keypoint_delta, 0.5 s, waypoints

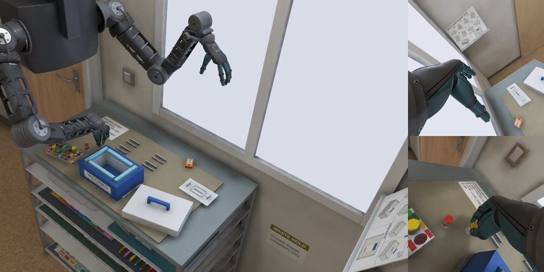R -380 1205 1460, -1 100 0, 11 0 99, 11, tips 15 33 124, 24 60 126, 6 58 125, -10 40 61. L 115 745 1380, 0 100 0, -77 0 63, 96, tips 15 12 123, 21 -106 124, 4 -106 125, -13 -107 122. Base. Camera 1270, 6 60 79, 99 -11 0

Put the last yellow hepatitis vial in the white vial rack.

R438436499501500513499500491t501513496i498492498m500494497r500501496 L500500500 B500500500
